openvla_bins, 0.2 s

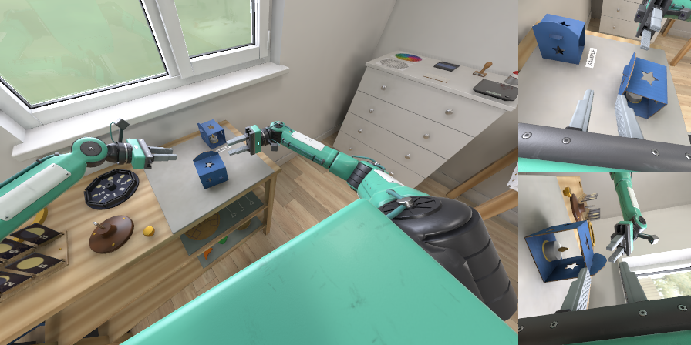R -108 -95 663, -89 35 -30, 1 -63 -78, 40. L -317 -66 621, 67 -6 74, 61 60 -51, 30. Base. Camera 568, 0 -64 -77

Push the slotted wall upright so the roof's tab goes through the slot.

132 120 123 128 128 127 92 128 128 128 128 128 128 69 128 128 128
